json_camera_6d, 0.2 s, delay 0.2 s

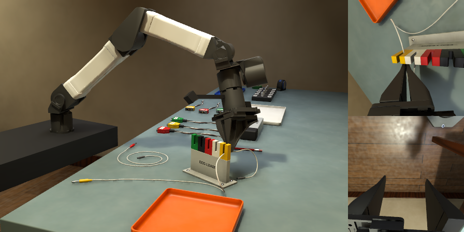R -360 181 435, 1 98 21, 42 -20 89, 75. L 133 76 889, 16 97 -19, -58 25 77, 2. Camera 1160, 2 -97 -23
{"right": {"position": [-0.360, 0.181, 0.435], "rotation": [-0.907, -0.079, 0.414, 0.421, -0.197, 0.885], "gripper": 0.075}, "left": {"position": [0.133, 0.076, 0.889], "rotation": [-0.798, 0.009, -0.603, -0.582, 0.246, 0.775], "gripper": 0.002}}

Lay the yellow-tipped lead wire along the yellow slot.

{"right": {"position": [-0.360, 0.181, 0.435], "rotation": [-0.907, -0.079, 0.414, 0.421, -0.197, 0.885], "gripper": 0.075}, "left": {"position": [0.132, 0.077, 0.888], "rotation": [-0.798, 0.002, -0.602, -0.584, 0.246, 0.774], "gripper": 0.017}}
